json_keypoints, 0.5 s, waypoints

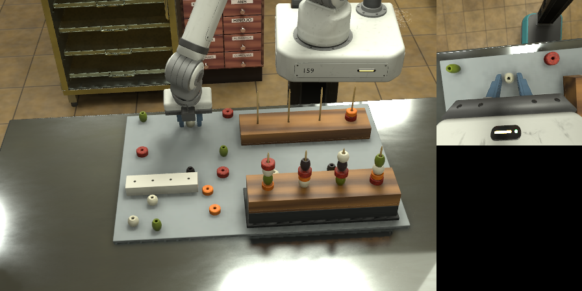R 403 -344 925, -37 -4 -93, -9 100 0, 33. Camera 1651 -162 1930, -75 -7 -65, -6 100 -4
{"arm": {"points": [447.8, -339.9, 1036.6, 405.6, -370.5, 925.3, 400.8, -318.2, 925.2]}}

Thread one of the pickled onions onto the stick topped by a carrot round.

{"arm": {"points": [447.7, -339.7, 1036.4, 405.2, -366.0, 925.2, 401.2, -322.6, 925.0]}}
